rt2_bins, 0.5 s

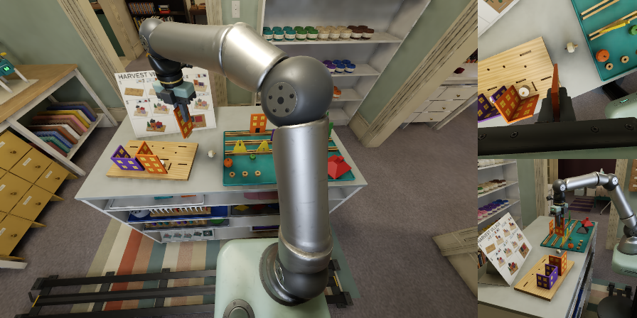R 471 324 247, 0 0 -100, -35 -94 0, 5. Base. Head -2 51. Camera 8 148 589, 62 -2 -78, -3 -100 0

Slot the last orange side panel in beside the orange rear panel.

0 105 196 117 128 128 179 255 128 128 128 128 128
